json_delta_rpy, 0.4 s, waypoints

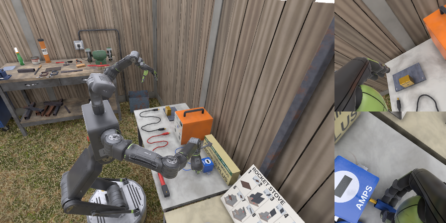R 534 -346 37, 16 35 -92, -21 -90 -38, 10, tips 15 34 124, 24 58 125, 6 59 125, -10 42 56, -22 42 51. L 459 272 448, 0 0 -100, -100 0 0, 96, tips 15 12 123, 21 -106 124, 4 -106 125, -13 -107 122, -28 -104 102. Base. Camera -45 -951 1047, 40 72 -56, 88 -47 3

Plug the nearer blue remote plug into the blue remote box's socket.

{"right": {"position": {"x": 9.8, "y": -1.1, "z": 0.4}, "rotation": {"roll": 0.0, "pitch": 0.0, "yaw": -0.2}, "grip": 0.00, "thumb": {"thumb_x": 2.1, "thumb_y": 18.4, "thumb_z": -6.5}, "index": {"index_x": -2.1, "index_y": -10.2, "index_z": -3.9}, "middle": {"middle_x": -0.5, "middle_y": -8.3, "middle_z": -3.8}, "ring": {"ring_x": 0.4, "ring_y": -1.2, "ring_z": 1.3}, "little": {"little_x": 0.4, "little_y": 0.0, "little_z": -0.2}}, "left": {"position": {"x": 0.1, "y": -0.4, "z": 0.0}}, "base": {"forward": -0.4, "left": 0.3, "turn_left": 0.0}}
